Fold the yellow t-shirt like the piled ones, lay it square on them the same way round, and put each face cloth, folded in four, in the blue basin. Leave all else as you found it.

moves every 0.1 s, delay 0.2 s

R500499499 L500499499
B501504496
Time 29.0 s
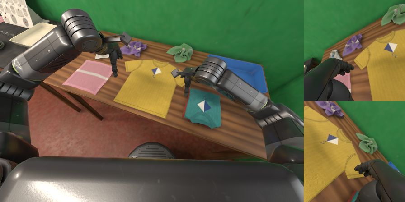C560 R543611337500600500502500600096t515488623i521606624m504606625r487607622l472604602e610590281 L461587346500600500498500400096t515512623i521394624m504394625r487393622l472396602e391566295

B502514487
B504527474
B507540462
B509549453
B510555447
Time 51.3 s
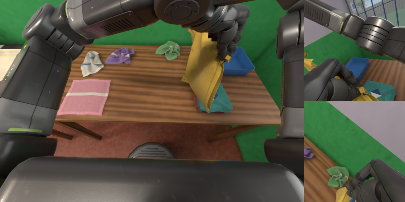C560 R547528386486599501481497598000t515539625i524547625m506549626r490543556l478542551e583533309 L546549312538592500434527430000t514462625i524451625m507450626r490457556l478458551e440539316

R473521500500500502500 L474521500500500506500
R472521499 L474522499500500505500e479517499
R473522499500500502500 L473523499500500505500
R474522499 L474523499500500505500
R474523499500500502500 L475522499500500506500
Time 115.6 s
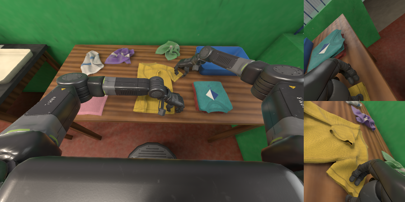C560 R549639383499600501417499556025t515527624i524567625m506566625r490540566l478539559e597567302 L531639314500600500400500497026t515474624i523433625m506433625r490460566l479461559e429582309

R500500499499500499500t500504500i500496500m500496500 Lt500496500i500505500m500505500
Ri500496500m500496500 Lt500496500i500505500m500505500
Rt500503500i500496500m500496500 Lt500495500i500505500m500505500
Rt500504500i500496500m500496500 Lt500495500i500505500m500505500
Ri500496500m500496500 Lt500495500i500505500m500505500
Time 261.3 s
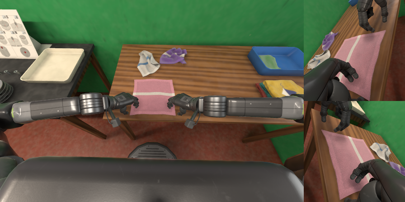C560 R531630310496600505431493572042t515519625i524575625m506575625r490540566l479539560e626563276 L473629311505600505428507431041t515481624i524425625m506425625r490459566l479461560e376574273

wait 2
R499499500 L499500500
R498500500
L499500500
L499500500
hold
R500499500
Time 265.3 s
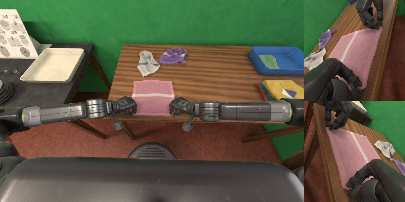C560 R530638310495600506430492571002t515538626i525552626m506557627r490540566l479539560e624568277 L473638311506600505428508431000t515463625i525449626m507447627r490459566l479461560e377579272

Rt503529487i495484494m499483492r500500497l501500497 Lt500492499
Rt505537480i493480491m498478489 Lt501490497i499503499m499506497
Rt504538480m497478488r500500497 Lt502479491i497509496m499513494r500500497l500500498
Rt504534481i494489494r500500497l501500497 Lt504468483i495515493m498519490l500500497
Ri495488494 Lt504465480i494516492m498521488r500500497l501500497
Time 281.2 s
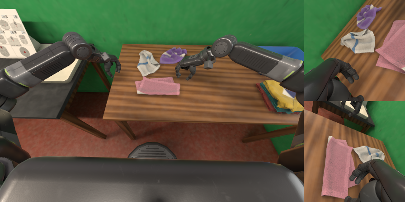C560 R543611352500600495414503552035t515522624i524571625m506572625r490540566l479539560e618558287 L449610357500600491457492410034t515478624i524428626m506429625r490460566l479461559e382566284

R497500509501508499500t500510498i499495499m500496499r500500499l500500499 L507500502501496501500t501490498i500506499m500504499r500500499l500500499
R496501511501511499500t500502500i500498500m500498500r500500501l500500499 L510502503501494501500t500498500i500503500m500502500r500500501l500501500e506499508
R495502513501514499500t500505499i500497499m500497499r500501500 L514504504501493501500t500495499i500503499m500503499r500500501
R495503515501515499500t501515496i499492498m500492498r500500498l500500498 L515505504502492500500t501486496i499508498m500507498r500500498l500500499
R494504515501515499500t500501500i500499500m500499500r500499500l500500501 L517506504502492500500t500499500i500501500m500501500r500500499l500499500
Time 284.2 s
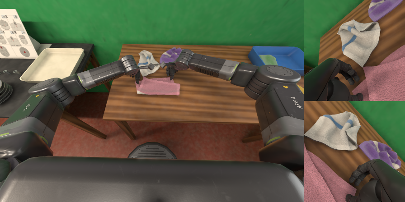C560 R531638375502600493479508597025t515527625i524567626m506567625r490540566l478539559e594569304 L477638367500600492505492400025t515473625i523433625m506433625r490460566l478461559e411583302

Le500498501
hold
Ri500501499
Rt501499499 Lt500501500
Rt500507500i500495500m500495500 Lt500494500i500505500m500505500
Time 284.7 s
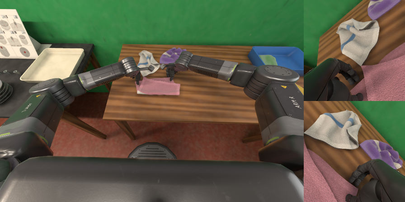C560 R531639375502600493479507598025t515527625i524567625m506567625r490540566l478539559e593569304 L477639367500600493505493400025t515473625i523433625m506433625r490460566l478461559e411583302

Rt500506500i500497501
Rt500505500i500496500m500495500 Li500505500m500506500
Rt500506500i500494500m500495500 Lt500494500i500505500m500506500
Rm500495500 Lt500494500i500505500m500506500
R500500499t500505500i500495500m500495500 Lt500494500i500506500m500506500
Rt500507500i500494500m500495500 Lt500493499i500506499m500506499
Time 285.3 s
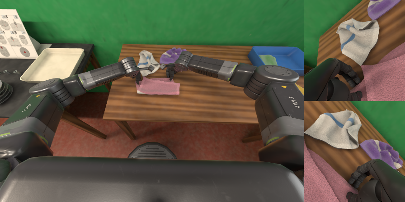C560 R531639375502600493479507598012t515533625i524560626m506560625r490540566l478539559e593569304 L477639367500600493505493400011t515467625i524440626m506441626r490460566l478461559e411583302

Rt500507499i500494500m500495500 Lt501492499i500506499m500506499
Rt500508499i500494500m500494500 Lt500492499i500506499m500506499
Rt500508499i499493499m500494499 Lt500498499i500505500m500506499
Rt500504499i499493498m500493499 Li500506500m500507499
Rt501511497m499495497 Li499506499m500502499
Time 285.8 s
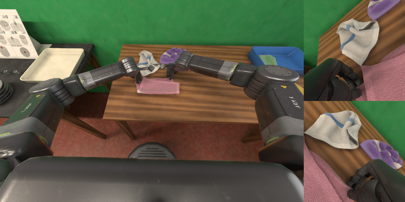C560 R531638375502600493479507598003t515537626i525554626m507555627r490540566l478539559e593569304 L477639367500600493505493400003t515464626i524446626m507446627r490460566l478461559e411583303

Rt502525490i497488495m498488493r500500498l501500498 Lt500494499i499504499m499503499
Rt504537483i495483493m498483490r500500497 Lt502481494i498506497m499508496r500500499l501500499
Rt505540480i494482492m498481489l501501497 Lt503469487i496512494m498514492r500500497l501500497
Ri495481491r500500497 L499501499t505460480i495517491m498519488
Rt507539480r500500497l501500498 Lr500500497
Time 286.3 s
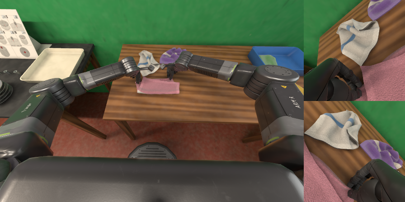C560 R530638375502600493479507597000t513538625i519552626m505554626r490540563l479539557e593569304 L477639367500600493505493400000t515464625i524449625m508448626r490460565l479461558e411583302

Rl500500498 Lm495518489r500500497l501500498
Rr500500497l500500498 Ll501499498
Rl500500498 Lr500500497l500500498
Rr500501497l500501498 Lr500500497l500500498
R500500498l500501498 L499500499i497516492m497519488l500500498
R500496496501500500500l500501498 L499496497501501500500r500499497l500499498
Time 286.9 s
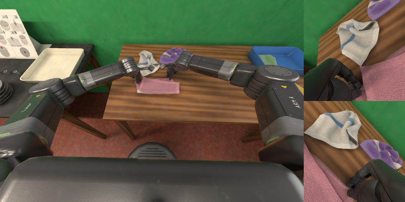C560 R531638375502600493479507598000t515538625i525551626m507554626r490540559l479540553e593569304 L477639367500600493505493400000t514463625i522451625m507448626r490460560l479460555e411583302

R500491492502501501500r500501499 L499491495m497519489l500499498
R501483488502502501500l500501499 L500484492502503500500
R502476484503502500500r499501499 L501477490503504500500i497511495r499499499l500499499
R503471482503502500500r499501499 L501471488504505500500
R503470481503502501500 L502469488504505500500r499498499l500499499
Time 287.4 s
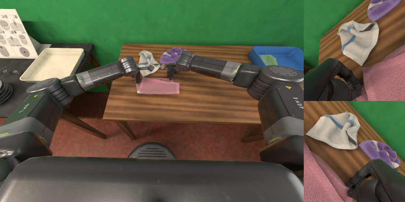C560 R531634372501600495481505598000t515538625i525551626m507554626r490541557l478542551e598567302 L477635364500600494502494400000t514463625i522456623m507448626r491459557l479459552e408581301

R502469481503503501500r500501499 L501469488503504500500
R502468481e512485494 L501469488502504500500m497520489e492485502
R501467480501502500500e511483495 L501467487501504500500
R502468479500502500500e510483495 L501467486500503500500
R501467479500503500500 L501467486500502500500t505462481
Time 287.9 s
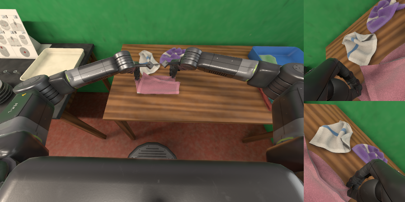C560 R532619363500600500485500599000t515538625i525551626m507554626r490543556l478542551e605560298 L478620359500600500495500400000t514462625i522457623m507448626r490458556l478458551e404575301

R501467479 L501466486500502500500
R501466481500502500500 L501466487500503500500
R501467484499502500500 L501466489500503500500t505462480
R501466488499503500500 L501467492
R500466493 L501467495499502500500
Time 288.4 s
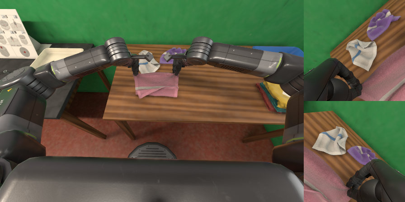C560 R533603354499600501488499599000t515538625i525551626m507554626r490543556l478542551e609553296 L479604353500600500490501400000t515462625i522457623m507448626r490458556l478458551e402568302

R500467498500501499500 L501467499
R500467503e497481502 L500466504
R500466508 L500466509
R500466511 L500467513e507479507
R500469514 L500469515
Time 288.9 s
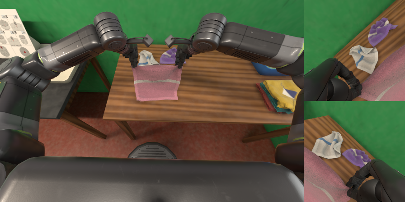C560 R533587352500600500491500600000t515538625i525551626m507554626r490543556l478542551e608545297 L479587353500600500488500401000t515462625i522457623m507448626r490458556l478458551e403560305

R500473515 L500472516
R500477514 L500477514
R500484510 L500484510
R500490506 L500491505
L500496501501500500500
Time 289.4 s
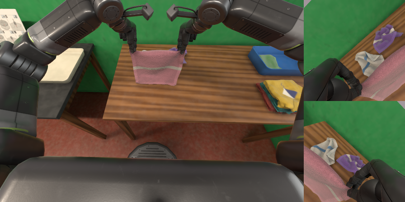C560 R533574359500600500491500600000t515538625i525551626m507554626r490543556l478542551e605539299 L479574360500600499488499401000t515462625i522457623m507448626r490458556l478458551e407553308

hold
hold
L499499499
hold
hold
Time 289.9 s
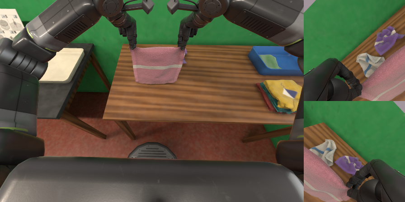C560 R533572360500600500491500600000t515538625i525551626m507554626r490543556l478542551e604539299 L479573361500600500488500401000t515462625i522457623m507448626r490458556l478458551e407552308

L499500498
hold
L499499499
hold
hold
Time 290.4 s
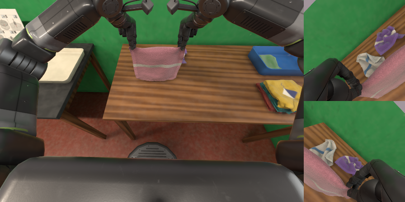C560 R533573360500600500491500600000t515538625i525551626m507554626r490543556l478542551e604539299 L479573361500600500488500401000t515462625i522457623m507448626r490458556l478458551e407552308

hold
hold
hold
hold
hold
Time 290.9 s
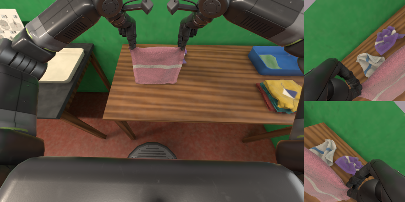C560 R533573360500600500491500600000t515538625i525551626m507554626r490543556l478542551e604539299 L479573361500600500488500401000t515462625i522457623m507448626r490458556l478458551e407552308

hold
hold
hold
hold
hold
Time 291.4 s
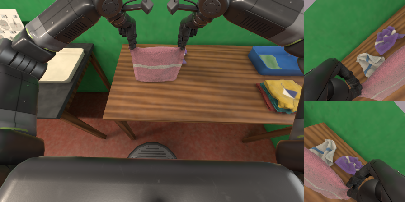C560 R533573360500600500491500600000t515538625i525551626m507554626r490543556l478542551e604539299 L479573361500600500488500401000t515462625i522457623m507448626r490458556l478458551e407552308

R500499500 L500500500
R500502505 L500502505
R500506511 L500506511
R500511515 L500510515
R500514515 L500514515
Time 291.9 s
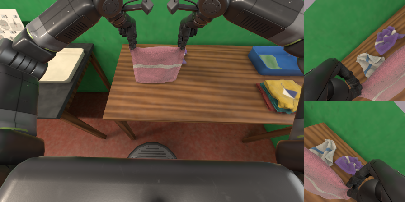C560 R533573362500600500491500600000t515538625i525551626m507554626r490543556l478542551e604540300 L479573363500600500488500401000t515462625i522457623m507448626r490458556l478458551e408553308

R500517506 L500517506
R500519495e504507498 L500519494
R500520482e509506494 L499521481
R499520473 L499521473
R499521470 L499521471
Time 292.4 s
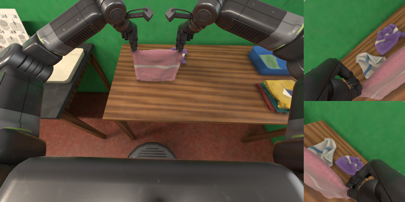C560 R533582365500600500491500600000t515538625i525551626m507554626r490543556l478542551e604543299 L479582365500600500488500401000t515462625i522457623m507448626r490458556l478458551e407558307

R500522471 L499521472
R499521474 L499520474
R499520475 L500520474
R499520474 L499520474
R500520474 L499520475e494507494
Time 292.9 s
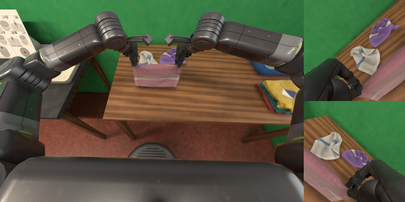C560 R533593352500600500491500600000t515538625i525551626m507554626r490543556l478542551e609549296 L479593353500600500488500401000t515462625i522457623m507448626r490458556l478458551e402565303

R500521474 L499521475e492509493
R499521475 L500521475
R499522476e506509495 L500523475499500500500
R499523478499500500500e504509496 L499523478
R500524488496500500500e501510498 L499524488496500501500
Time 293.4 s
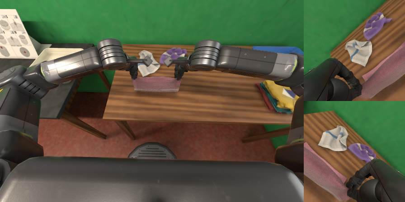C560 R533604340500600500491500600000t515538625i525551626m507554626r490543556l478542551e612554293 L479604340500600500488500401000t515462625i522457623m507448626r490458556l478458551e398570300

R500524501493500500500e497509502 L500524501493500500500
R500524515491500500500 L501524515490500500500
R500523524489500501500 L500524524489500500500
R500521528489500501500 L500521528489500500500
R501520527489500500500 L500520527489500500500
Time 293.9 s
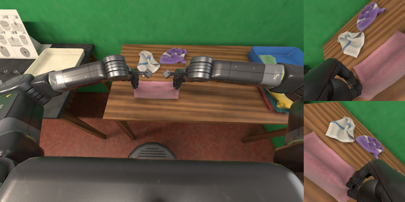C560 R533616339500600490491510599000t515538625i525551626m507554626r490543556l478542551e610559295 L479616340500599490488490401000t515462625i522457623m507448626r490458556l478458551e400575299

R501518524490500500500 L500517524490500500500
R500515521491500500500 L500515521491500500500
R500511517493500501500 L501511517493500500500
R500507512495500500500 L500507512495500500500
R501503506 L500503506
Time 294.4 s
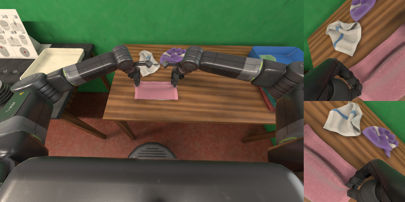C560 R533626351500596472491528596000t515538626i525551626m507554626r490543556l478542551e603562300 L479626351500596472488472405000t515462625i522457623m507448626r490458556l478458551e407576303

hold
R500499499
hold
hold
hold
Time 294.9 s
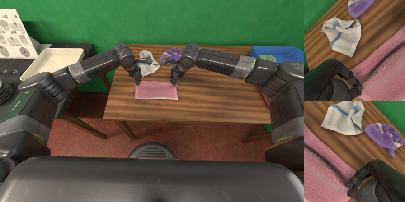C560 R533627353500595469491531595000t515538626i525551626m507554626r490543556l478542551e601563301 L479627354499595469488469406000t515462625i522457623m507448626r490458556l478458551e408577303

R500500502 L500500502
R500502504499500500500 L500502505499500500500
R500505507498500500500 L501505508498500500500
R501508510497500500500 L501508511497500500500
R501509511497500500500e490502506 L501509512497500500500
R500510511497500500500e489502506 L500510512498500500500
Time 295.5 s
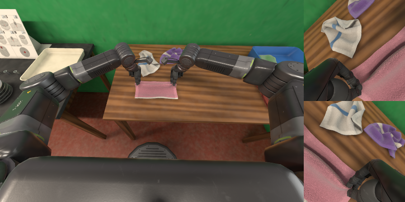C560 R533629355500595468491532594000t515538626i525551626m507554626r490543556l478542551e599564302 L479629356499594467488467406000t515462625i522457623m507448626r490458556l478458551e411577304

R501510510498500500500 L500510511498500500500
R500510509498500500500 L500510510
R500508507 L500508508499500500500
R500505505 L500505505
L500502502
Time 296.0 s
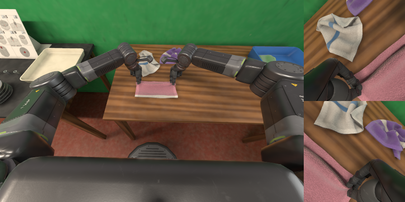C560 R534634360500593463491537592000t515538626i525551626m507554626r490543556l478542551e594566304 L479634362499593463488463408000t515462625i522457623m507448626r490458556l478458551e416578306

hold
hold
R500499499
hold
Rt504535483i495486493m498485491r500500501 Lt504467484i497507496m497516490l500500501
Rt502515493i499503500m499498496r500500503l500499501 Lt502487494i501493501m499501496r500501502l500500503
